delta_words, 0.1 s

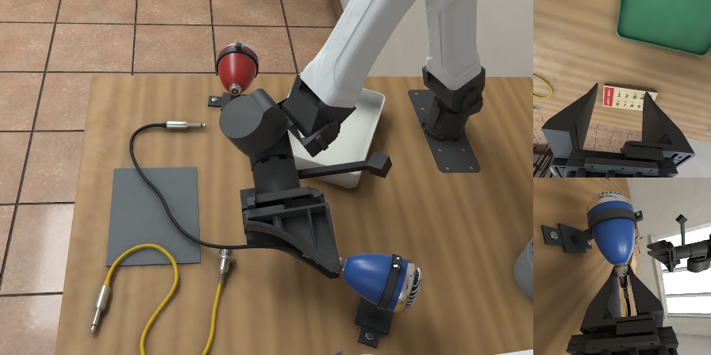R 132 586 399, 20 21 -96, -9 -97 -23, 19. L 84 551 110, 1 100 3, 12 2 -99, 75. Camera 663, 7 74 67, 100 -9 0

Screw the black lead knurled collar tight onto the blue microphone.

R right 0 tipaway 4 ccw 1 tipright 2 close 3 L right 0
